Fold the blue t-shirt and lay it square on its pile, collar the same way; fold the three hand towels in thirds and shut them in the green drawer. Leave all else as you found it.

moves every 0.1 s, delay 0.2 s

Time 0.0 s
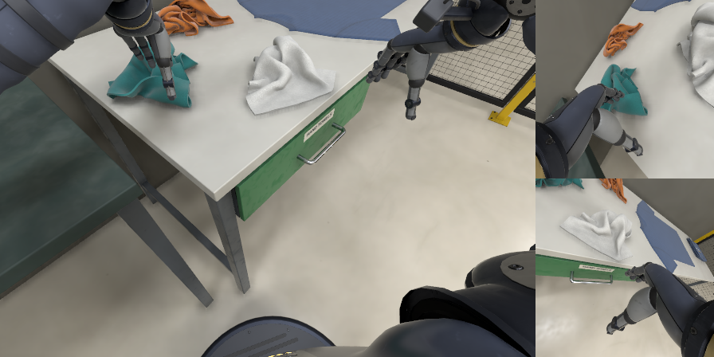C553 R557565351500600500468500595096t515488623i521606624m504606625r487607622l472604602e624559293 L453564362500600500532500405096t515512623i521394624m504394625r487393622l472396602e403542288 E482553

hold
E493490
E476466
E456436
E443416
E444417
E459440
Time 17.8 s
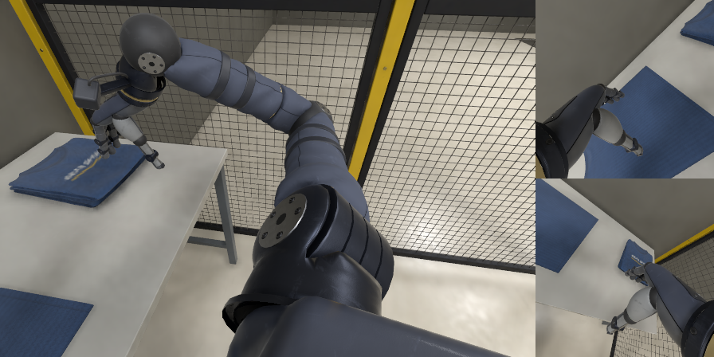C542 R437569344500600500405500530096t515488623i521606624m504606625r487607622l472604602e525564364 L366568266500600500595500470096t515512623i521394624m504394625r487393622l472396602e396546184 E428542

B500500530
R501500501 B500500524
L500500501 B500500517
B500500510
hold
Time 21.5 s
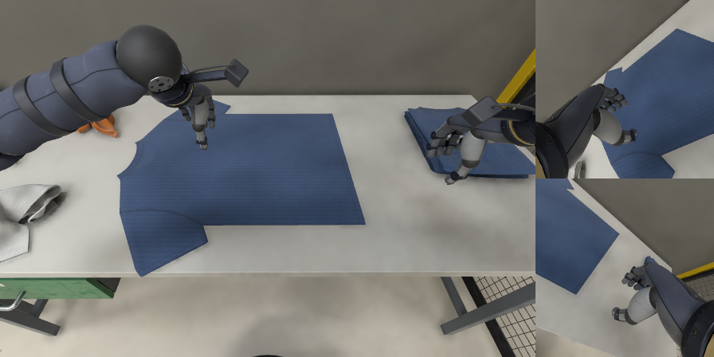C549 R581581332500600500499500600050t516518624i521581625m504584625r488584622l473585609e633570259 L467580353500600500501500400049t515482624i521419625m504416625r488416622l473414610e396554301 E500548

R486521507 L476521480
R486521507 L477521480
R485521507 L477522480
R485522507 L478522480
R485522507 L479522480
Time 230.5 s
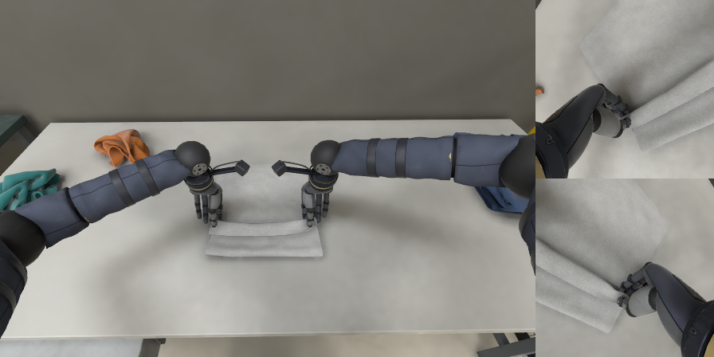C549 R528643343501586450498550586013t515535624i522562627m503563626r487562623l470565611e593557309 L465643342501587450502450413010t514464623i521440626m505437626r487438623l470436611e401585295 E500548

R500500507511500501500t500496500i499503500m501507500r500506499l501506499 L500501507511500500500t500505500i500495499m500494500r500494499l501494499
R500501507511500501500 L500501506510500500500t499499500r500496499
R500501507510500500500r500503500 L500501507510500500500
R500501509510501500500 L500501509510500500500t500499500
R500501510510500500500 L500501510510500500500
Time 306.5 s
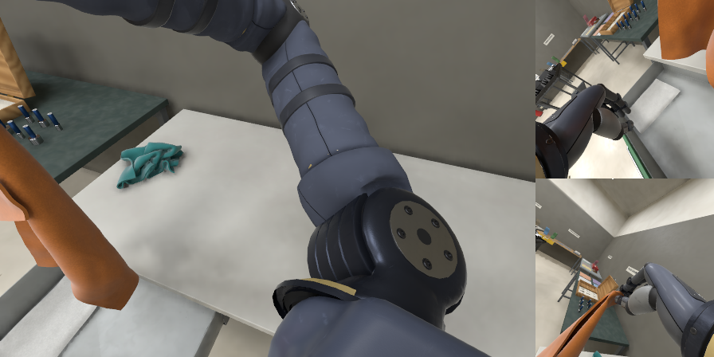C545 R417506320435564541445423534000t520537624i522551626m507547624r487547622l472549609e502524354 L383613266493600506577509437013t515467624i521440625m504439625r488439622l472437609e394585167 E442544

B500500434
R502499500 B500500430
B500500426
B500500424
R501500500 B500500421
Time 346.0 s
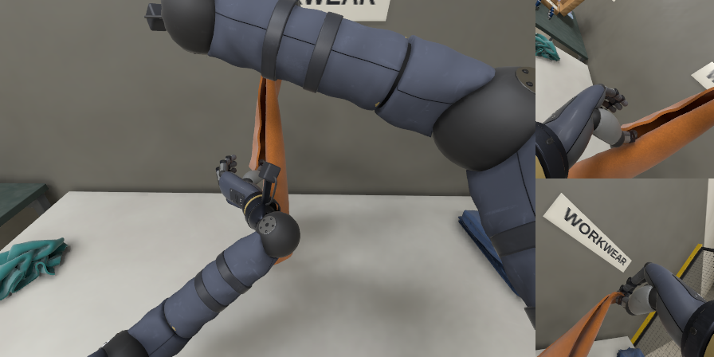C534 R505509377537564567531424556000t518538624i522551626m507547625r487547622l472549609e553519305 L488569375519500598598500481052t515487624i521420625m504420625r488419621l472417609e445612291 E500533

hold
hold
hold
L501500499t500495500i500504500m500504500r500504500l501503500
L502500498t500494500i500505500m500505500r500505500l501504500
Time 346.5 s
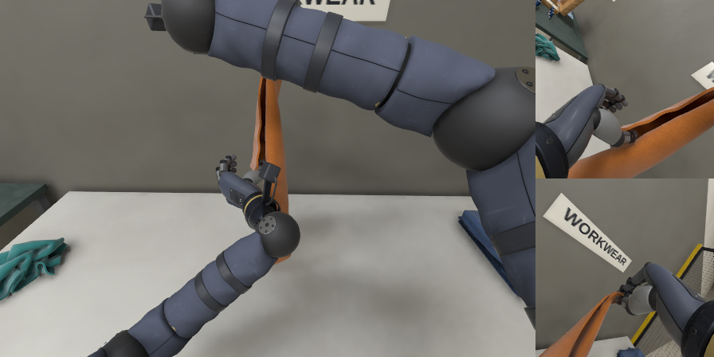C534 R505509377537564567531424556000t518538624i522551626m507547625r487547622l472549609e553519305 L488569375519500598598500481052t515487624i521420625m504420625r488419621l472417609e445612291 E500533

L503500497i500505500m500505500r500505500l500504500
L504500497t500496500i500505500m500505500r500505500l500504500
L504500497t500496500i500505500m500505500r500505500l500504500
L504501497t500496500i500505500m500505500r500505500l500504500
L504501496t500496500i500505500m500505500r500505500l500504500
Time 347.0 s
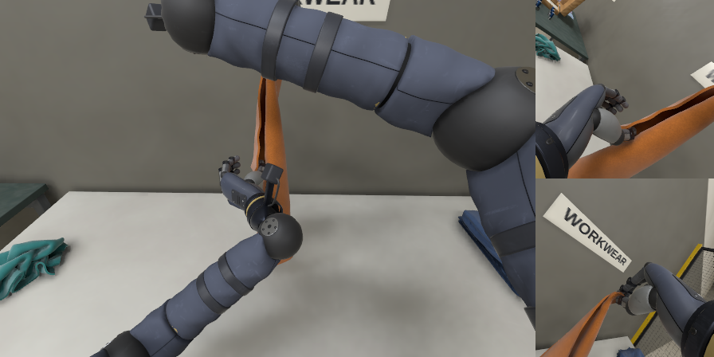C534 R505509377537564567531424556000t518538624i522551626m507547625r487547622l472549609e553519305 L489569374519500598598500481040t515481624i521425625m504426625r488425621l472422609e446612291 E500533

L504501496501500499500t500496500i500505500m500505500r500504500l500504500
Lt500496500i500505500m500505500r500504500l500505500
L502500499t500496500i500505500m500505500r500504500l500504500
Lt500496500i500505500m500505500r500504500l500505500
Lt500495500i500506500m500505500r500504500l500505500
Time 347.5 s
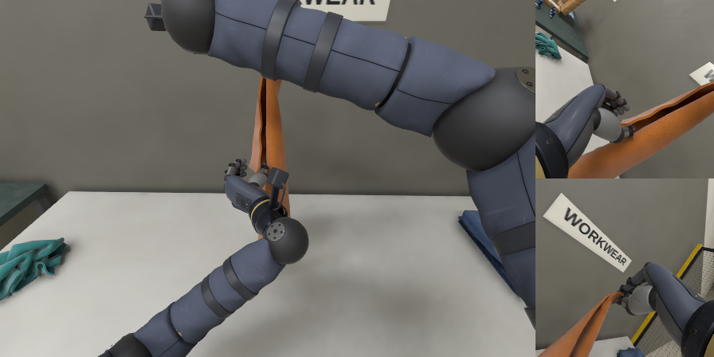C534 R505509377537564567531424556000t518538624i522551626m507547625r487547622l472549609e553519305 L491570373519499598598500481025t515475624i521434626m504434625r488433621l472430609e448613291 E500533

Lt500495500i500506500m500505500r500504500l500506500
Lt500495500i500506500m500505500r500504500l500506500
Lt500495500i500506500m500505500r500504500l500506500
Lt499495500i500506500m500505500r500504500l500506500
Lt499495500i500506500m500505500r500505500l500506500
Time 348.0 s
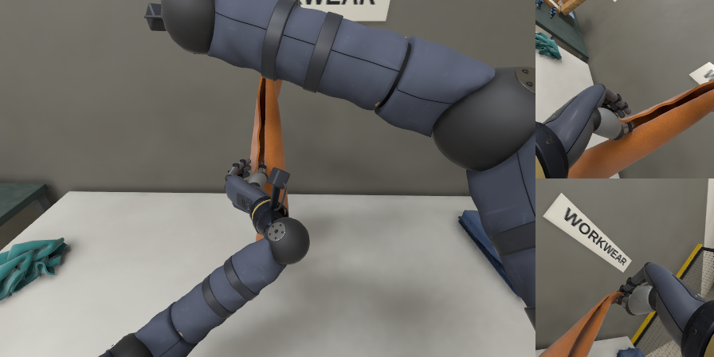C534 R505509377537564567531424556000t518538624i522551626m507547625r487547622l472549609e553519305 L492570372519499598598500481012t516468625i521442626m504441625r488438621l472437610e448613291 E500533

Lt500495500i500506499m500505500r500505500l500506500
Lt500495500i500507498m500505500r500505500l500506500
Lt500493499m500506500r500505500l500506500
Lt500494499i500504499m500503500r500505500
Lt502480493i499512496m501505497r500506500
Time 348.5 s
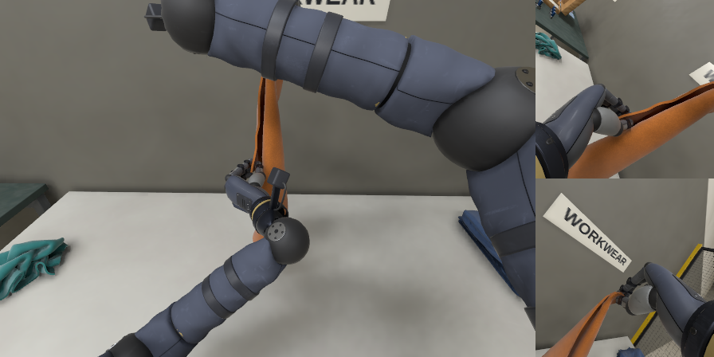C534 R505509377537564567531424556000t518538624i522551626m507547625r487547622l472549609e553519305 L492570372519499598598500481001t515464625i521448626m504449626r488446622l472446610e448613291 E500533

Lt504466484i498520491m501509494
Lt505457477i497525488m501511493
Lt505458477
hold
Li497526487m503509495
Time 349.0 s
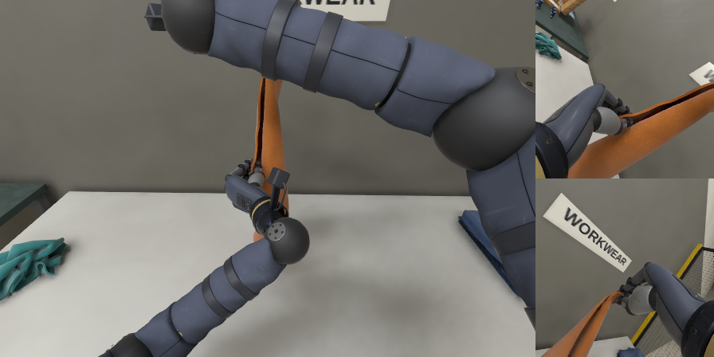C534 R505509377537564567531424556000t518538624i522551626m507547625r487547622l472549609e553519305 L492570372519499598598500481000t515462625i521448626m503452625r488453622l472451610e448613291 E500533

hold
Lt506458477
hold
hold
Lm503509495
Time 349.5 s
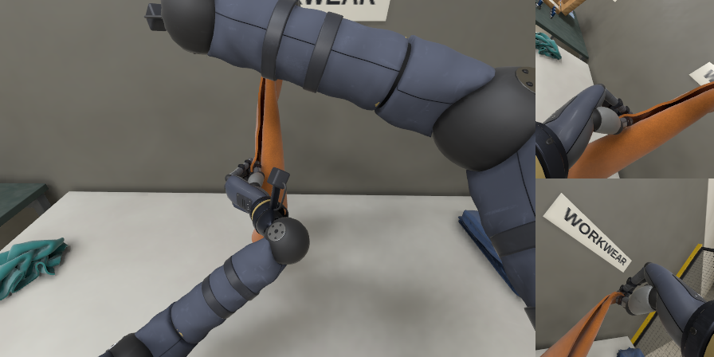C534 R505509377537564567531424556000t518538624i522551626m507547625r487547622l472549609e553519305 L492570372519499598598499481000t515461625i522448626m502453624r488453621l472451610e448613291 E500533

hold
hold
hold
hold
hold
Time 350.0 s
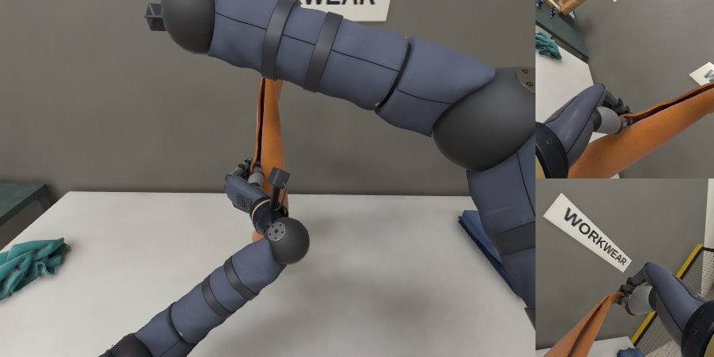C534 R505509377537564567531424556000t518538624i522551626m507547625r487547622l472549609e553519305 L492570372519499598598499481000t515461625i522448626m502453624r488453621l472451610e448613291 E500533

hold
hold
hold
hold
hold
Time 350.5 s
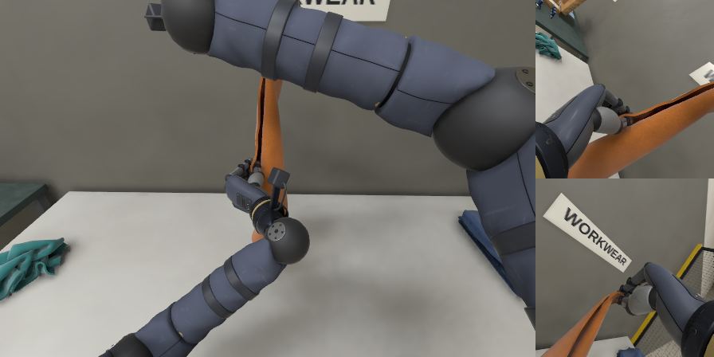C534 R505509377537564567531424556000t518538624i522551626m507547625r487547622l472549609e553519305 L492570372519499598598499481000t515461625i522448626m502453624r488453621l472451610e448613291 E500533

hold
R505500500500498500500 L494495500499502504500e489496504
R510500500499495501500 L487490502498503508500
R513500501499492501500 L481485504497503511500
R516501501499491501500 L480482505496504513500
R516501502498491501500 L482482504496505514500
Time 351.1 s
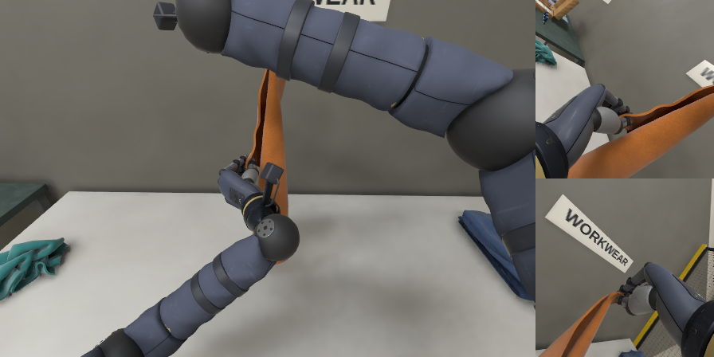C534 R508509378533565568528424559000t518538624i522551626m507547625r487547622l472549609e557519306 L488567373522503598597507478000t516461625i522448626m502453624r488453621l472451610e444612292 E500533

R514501502498492500500e526502497 L484482504496505514500
R512501501499493500500 L486482504496504514500e477484509
R511502500499493501500 L488482503496504515500e478482509
R512502501498493501500 L490483503496505515500e480483507
R512502501498493500500 L492483503496505514500e482483506
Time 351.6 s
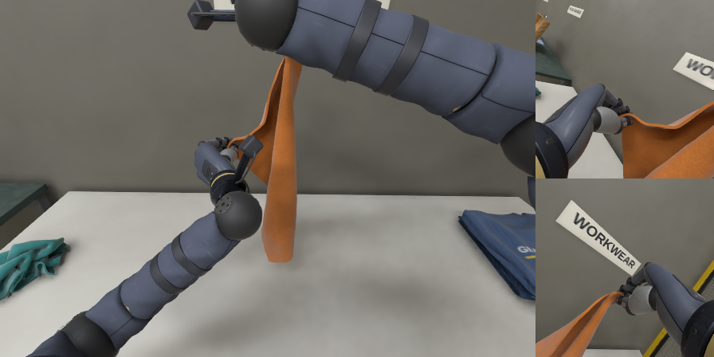C534 R515510379522567571519426564000t518538624i522551626m507547625r487547622l472549609e572521305 L479557376527517595590530469000t516461625i522448626m502453624r488453621l472451610e431605296 E500533

R511502501499493500500 L493482504496504514500e484482507
R510503501499494501500 L493482504496504514500e484481507
R510503501499494501500 L493483503496505514500
R510502501499494500500 L494483503496505514500
R510503501499494500500 L496483503496505514500
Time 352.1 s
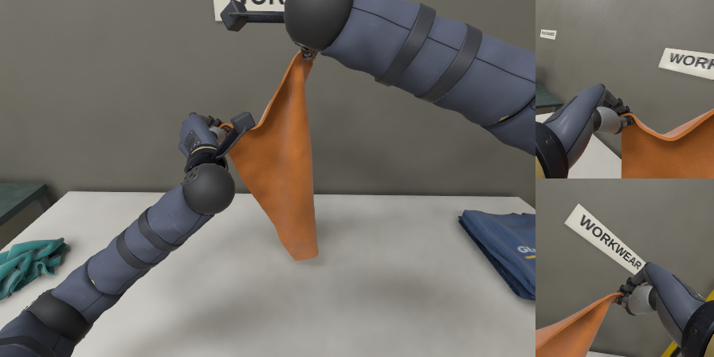C534 R521512380512569571511428568000t518538624i522551626m507547625r487547622l472549609e585525303 L474548378528534590574552457000t516461625i522447626m503454624r488453621l472451610e419593300 E500533

R510503501499495501500 L497483503496504515500
R510503501500496501500 L498482503496504515500
R509503501500496500500 L498482504496505514500
R509504501499497500500 L498483504496505514500e490475504
R509504501499497500500 L498483503496504514500
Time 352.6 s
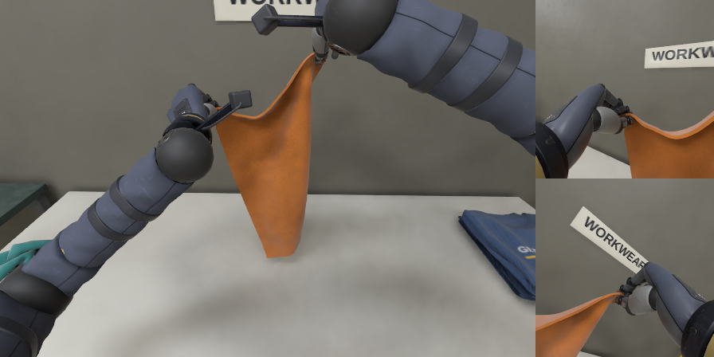C534 R526514380505570571506428569000t518538624i522551626m507547624r487547622l472549609e591528302 L473540379524547585556565448000t517461625i522447626m503454624r488453621l472451610e415584303 E500533

R509503500500497500500 L499483503496505514500
R509503500500497500500 L501483503496505514500
R509504501 L501483503496504514500
R508505501 L501483503496504514500
R508505501 L502483503496505514500
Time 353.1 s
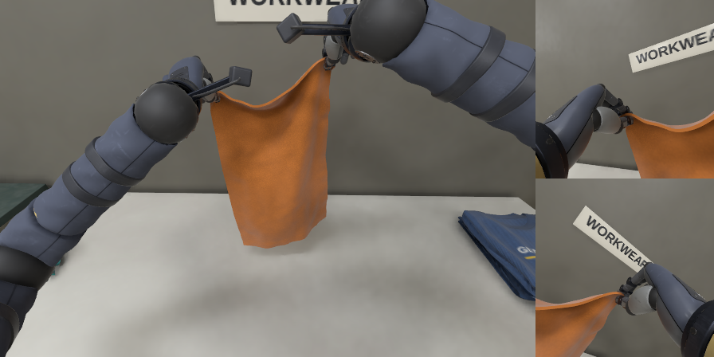C534 R530516381502570571502429570000t518538624i522551626m507547624r487547622l472549609e597532300 L472531381517559579532572439000t517461625i522447626m503454624r488453621l472451610e411572305 E500533

R508504501 L503483503496505515500
R508504501 L505483503496505515500
R508504501 L506483502496504514500
R506503501 L505486502497503510500
R504502500 L503491501498503507500e501484500
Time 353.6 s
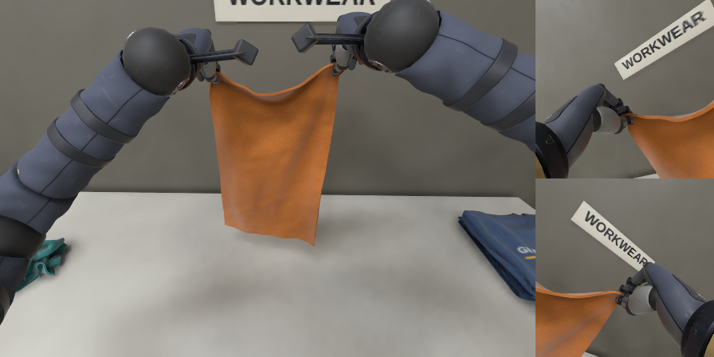C534 R535519382502570571502429570000t518538624i522551626m507547624r487547622l472549609e601534298 L474523383506569572507572431000t517460625i522447626m503454624r488453621l472451610e412559307 E500533

L500496501e498492499
L498498500500500501500
hold
hold
R501500500
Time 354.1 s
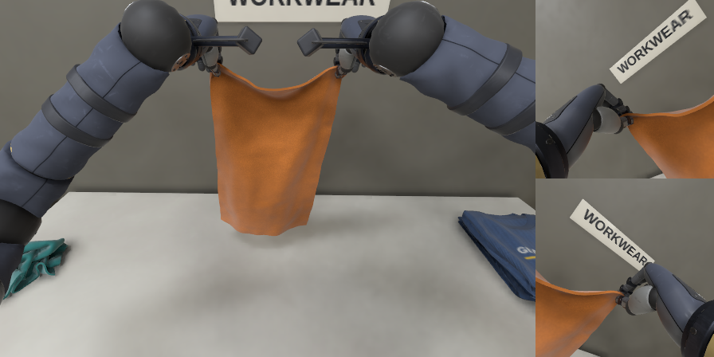C534 R536520382502570571502429570000t518538624i522551626m507547624r487547622l472549609e603535298 L474520383501571570498570429000t518460625i522447626m503455624r488453621l472451610e414552308 E500533

hold
hold
hold
hold
hold
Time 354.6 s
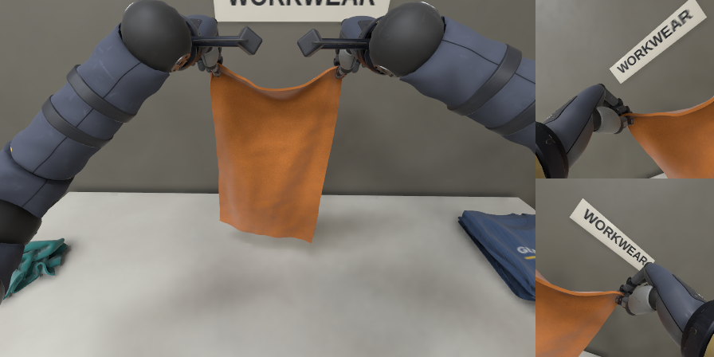C534 R536520382502570571502429570000t518538624i522551626m507547624r487547622l472549609e603536298 L474520383501571570498570429000t518460625i522447626m503455624r488453621l472451610e414552308 E500533

hold
hold
hold
hold
hold
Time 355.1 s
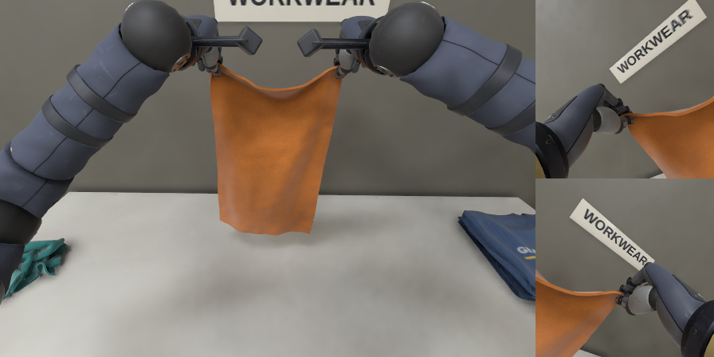C534 R536520382502570571502429570000t518538624i522551626m507547624r487547622l472549609e603536298 L474520383501571570498570429000t518460625i522447626m503455624r488453621l472451610e414552308 E500533

R501502507 L500502507
R502505515501500500500 L499505515501500500500
R503509524e497505503 L498509523502500500500
R504513529502500500500e496507504 L498512528503500500500
R503515529e494510506 L498515529
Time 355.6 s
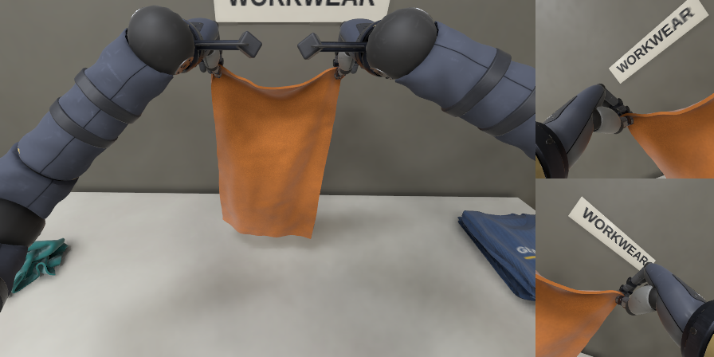C533 R537521386502570572502428570000t518538624i522551626m507547624r487547622l472549609e602536299 L474521388501570571498571430000t518460625i522447626m503455624r488453621l472451610e414553308 E500533

R503517529502500500500e493511507 L499517529502500500500
R503518529 L499519529
R502521527 L499521528
R501523521501499500500 L499523522501500500500
R501524513 L500524513
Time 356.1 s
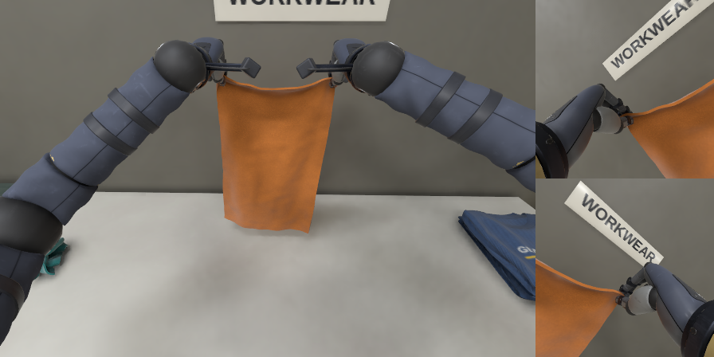C534 R538530403502568573502427568000t518538624i522551626m507547624r487547622l472549609e598541302 L473530404501568573498573432000t518460625i522447626m503455624r488453621l472451610e417558309 E500533

R501525501499500500500 L500525501499500500500
R500525491496501500500e507508497 L500524490497500500500e491511496
R500525482495500500500e511506495 L498525482496500500500e486512494
R499526478495500500500e513508493 L499526478495500500500e486513493
R499526477495500500500e511508494 L499526477494500500500
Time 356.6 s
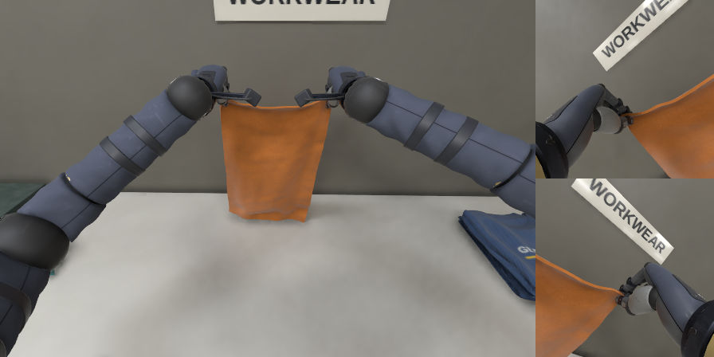C534 R539544405502570571502429570000t518538624i522551626m507547624r487547622l472549609e598548303 L473544406501570571498571430000t518460625i522447626m503455624r488453621l472451610e417565308 E500533

R500524478494500500500e510507494 L500525478494500500500
R500523477493500500500e511507493 L499523478493500500500
R499522477493500500500e509504494 L499521477492500500500
R499520476493500501500 L499520476493500500500
R500520475492500500500 L499521475493500501500
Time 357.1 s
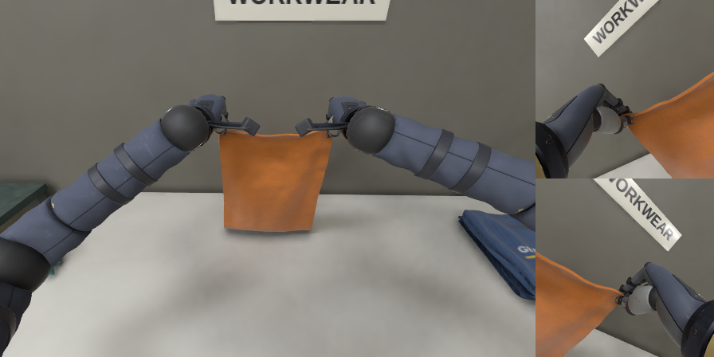C534 R538558392501577563502437577000t518538624i522551626m507547624r487547622l472549609e604552299 L472558394502577563498563423000t518460625i522447626m503455624r488453621l472451610e410571305 E500533

R499519475492500500500 L499520475492500501500
R499519475493500500500 L500519475492500500500
R499519475493500500500 L500519475492500500500
R500520475492500500500e507502494 L500519475493500500500
R499520476492500500500e506501494 L499520476492500500500
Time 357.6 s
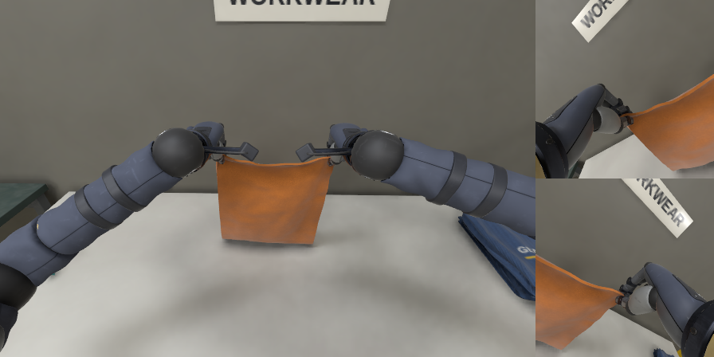C534 R538569378501585553502447585000t518538624i522551626m507547624r487547622l472549609e609554296 L472569379501585552498552415000t518460625i522448626m503455624r488453621l472451610e406576301 E500533

R499520476492500500500e506502495 L499520476492500501500
R500520477491500500500e505502496 L499520476492500501500
R499520477491500501500 L500521477491500500500
R499521476492500501500 L500521477491500500500
R500521476492500500500 L499521476491500501500
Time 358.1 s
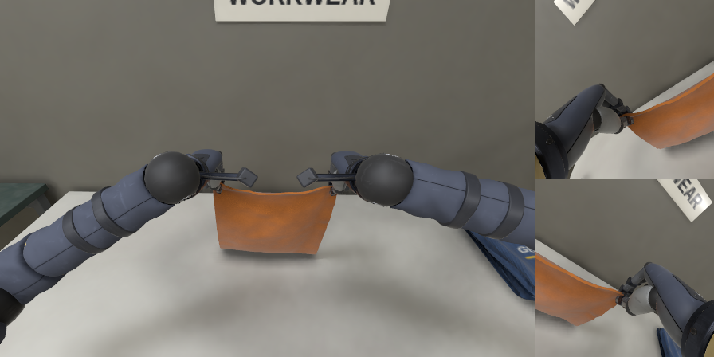C534 R538581364501592539502461592000t518538624i522551626m507547624r487547622l472549609e612556293 L472581366501592540498540408000t518460625i522448626m503455624r488453621l472451610e403580298 E500533

R499521476491500500500 L499520476491500501500e494504495
R499520477491500500500 L500520477491500500500
R499521477491499500500 L499520477492500500500
R500521476491500500500 L499521477492500500500
R500520476491500500500e503502497 L500521476491500500500
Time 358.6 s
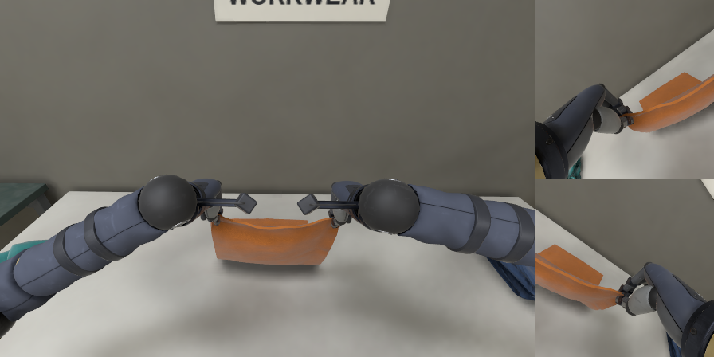C534 R538592351500597524502476597000t518538624i522551626m507547624r487547622l472549609e614559291 L472592352501597524498524403000t517460625i522448626m503455624r488453621l472451610e400584295 E500533

R499520477491500500500 L500521476491500501500
R499520477491500500500 L499521477490501501500
R499522476491500500500 L499521477490500500500
R499521477491500500500 L499521477491500500500
R499521477491500500500 L499521477491500501500
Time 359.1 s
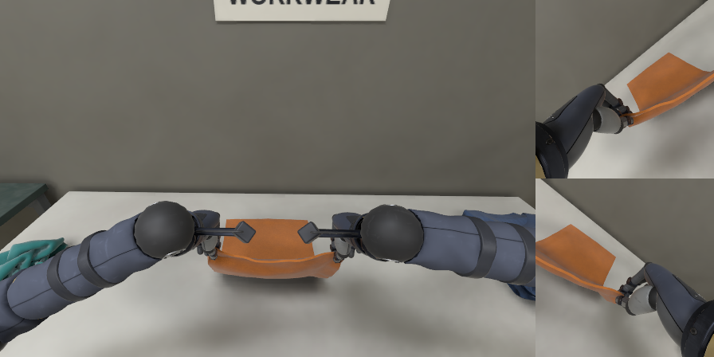C534 R537604337500600508502492600000t518538624i522551626m507547624r487547622l472549609e616562290 L471604339500600508498508400000t517460625i522448626m503455624r488453621l472451610e398589291 E500533

R499521476490500500500 L499521476491500501500
R500521476490500501500 L500521476491500500500e497506493
R500521476490500501500 L500520476490500500500
R499520476491500500500 L500520476490500500500
R499520476491500500500e501506498 L499521476490500500500
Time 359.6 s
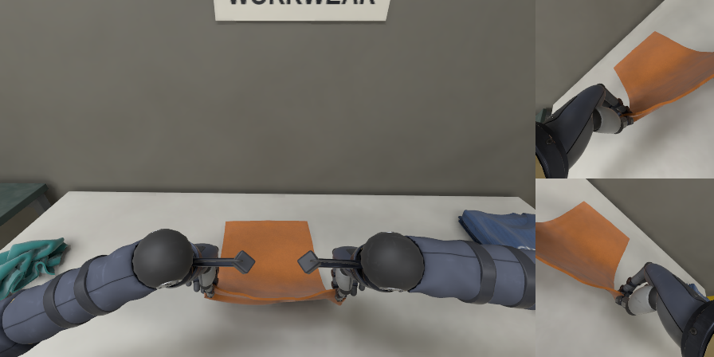C534 R537616323499600490502510599000t518538624i522551626m507547624r487547622l472549609e617567288 L471616325500600491498491400000t517460625i522448626m503455624r488453621l472451610e397594287 E500533

R499520476490500500500e501505498 L499520476490500500500
R500520476490500500500 L499520476490500501500
R499520476490499500500 L499520476490500501500e496503494
R499520475490500500500 L500520475490500500500e493498496
R499519476490500501500 L500519477490500500500e495500495
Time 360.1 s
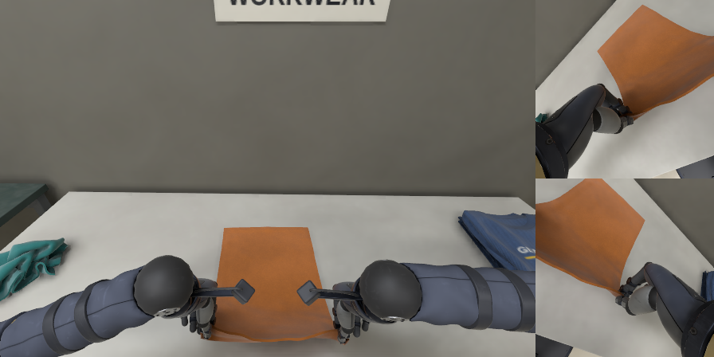C534 R537627309499596473502527596000t518538624i522551626m507546624r487547622l472549609e617571287 L471627311499596473498473404000t517460625i522448626m503455624r488453621l472451610e396599282 E500533

R499515481492500501500 L499515482492500500500
R500510487495500500500 L499510487495500500500
R500505493 L500505493
R500501498499500500500 L500501498499500500500
hold
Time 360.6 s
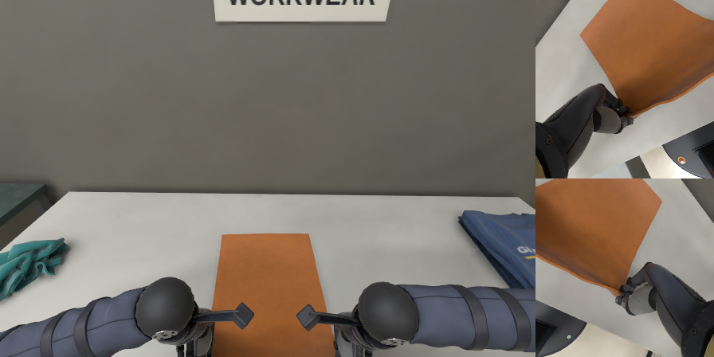C534 R536635299499591460502541591000t518538624i522551626m507546624r487547622l472549609e617576285 L470635300499592460498460408000t517460625i522448626m503455624r488453621l472451610e393599279 E500533

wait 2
E500501
E500516
E500543
E500569
E500578
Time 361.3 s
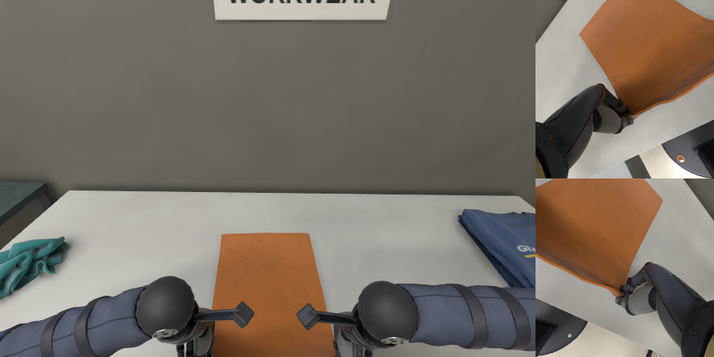C534 R536635299499591459502541591000t518538624i522551626m507546624r487547622l472549609e617576285 L471635300499591459498459409000t517460625i522448626m503455624r488453621l472451610e393599279 E500534

E500563
hold
hold
hold
hold
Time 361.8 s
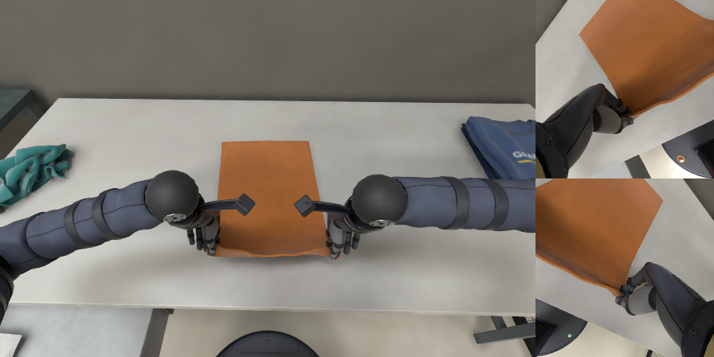C553 R536628303499591459502541591000t518538624i522551626m507546624r487547622l472549609e617568289 L471628305499591459498459409000t517460625i522448626m503455624r488453621l472451610e393592284 E500553

hold
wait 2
R500497506 L500497504
R500494512500499500500 L500494510
R499491518 L499491516
R499490523500499500500 L499490520500499500500
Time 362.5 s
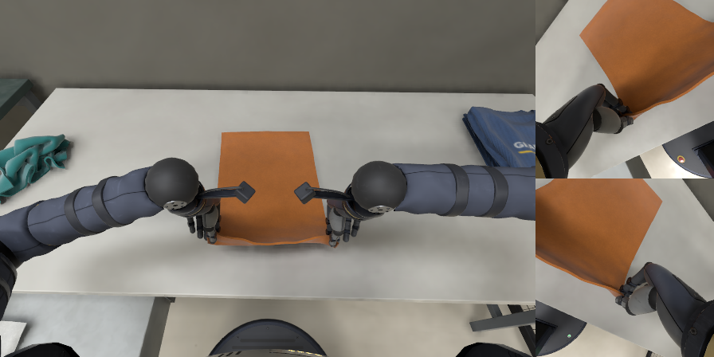C554 R536627305499591459502541591000t518538624i522551626m507546624r487547622l472549609e617568290 L471627306499591459498459409000t517460625i522448626m503455624r488453621l472451610e394592284 E500554

R499492525500498500500 L499492522
R499495525 L499495522500499500500
R499498526499499500500 L499498522499499500500
R499499527499499500500e492495509 L499499523498499500500
R499500527498499500500 L499500525498498500500
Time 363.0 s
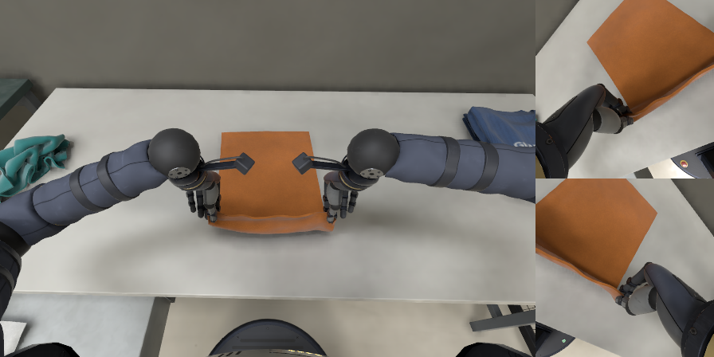C554 R536623318500591459500541591000t518538624i522551626m507546624r487547622l472549609e615565293 L470623318500591459499459409000t517460625i522448626m503455624r488453621l472451610e396589288 E500554

R499500526498499500500 L499500525498498500500
R499500526498499500500 L499500524498499500500
R499500526498499500500 L499500523
R499502526498499500500 L499502523498499500500
R499504525498499500500 L499504523497499500500
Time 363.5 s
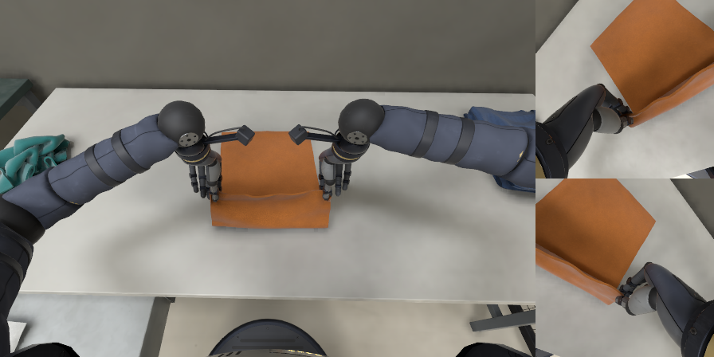C554 R535623333501589455498545589000t518538624i522551626m507546624r487547622l472549609e610564298 L470623331501589455502455411000t517460625i522448626m503455624r488453621l472451610e399587293 E500554

R499508525497499500500 L499508523497499500500
R499512524497499500500 L499512523497499500500
R498515523497500500500 L498515522497499500500
R498516522497500500500 L498516521497500500500
R499516521497499500500e483502510 L499516520497500500500
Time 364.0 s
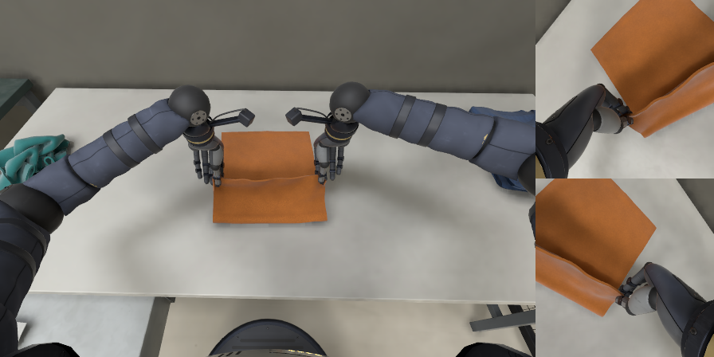C554 R535627346502586450496550586000t518538624i522551626m507546624r487547622l472549609e603565303 L469627343502586450503450414000t517460625i522448626m503455624r488453621l472451610e405587297 E500554

R499516520497499500500e483502509 L499516518497499500500
R499518519497500499500 L499518517497499500500
R499519516498500499500 L499519516498499500500
R499516512499499500500 L499516512499499500500
R500511508499500500500 L499511507499500500500
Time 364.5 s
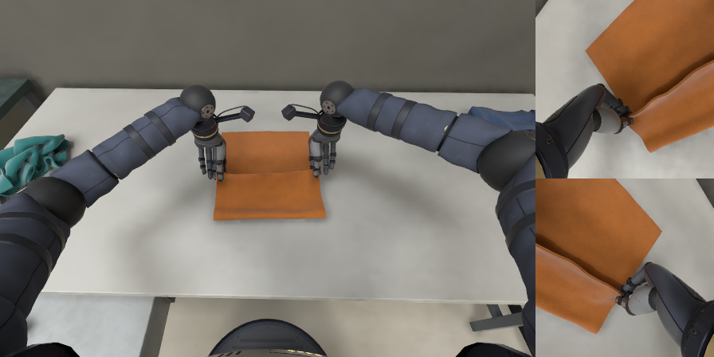C554 R534636357503583444496556583000t518538624i522551626m507546624r487547622l472549609e592568308 L468636354503583444504444417000t517460625i522448626m503455624r488453621l472451610e412587301 E500554

R500505504 L500506503
R500502501500500500500
hold
hold
hold
